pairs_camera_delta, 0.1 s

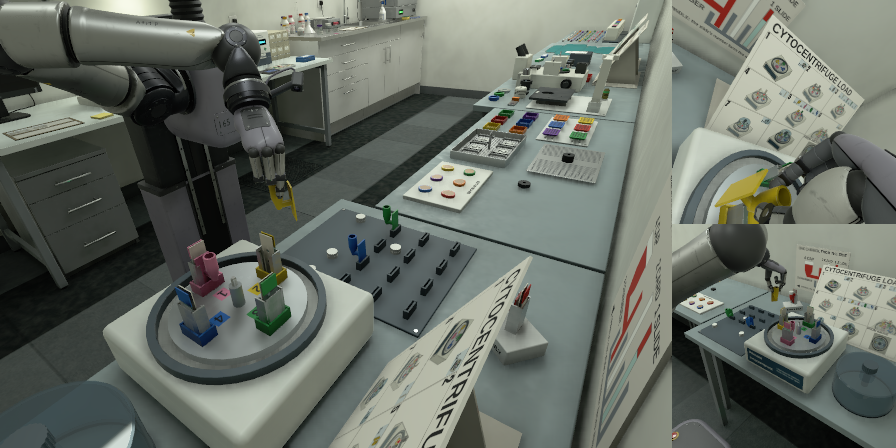R -85 -53 558, 8 85 52, 32 47 -82, 6, tips 13 25 104, 13 50 106, 5 37 56, -8 35 50. Base. Camera 489, -5 -85 -52

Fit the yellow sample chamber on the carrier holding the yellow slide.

position x=-29 y=+9 z=-35 rotation rx=-1.5 ry=-20.7 rz=-12.0 grip=-6 thumb thumb_x=+0 thumb_y=+8 thumb_z=-2 index index_x=+1 index_y=-8 index_z=-3 middle middle_x=+0 middle_y=+0 middle_z=-2 ring ring_x=+0 ring_y=+1 ring_z=-2 | base forward=+0 left=+0 turn_left=+0.0
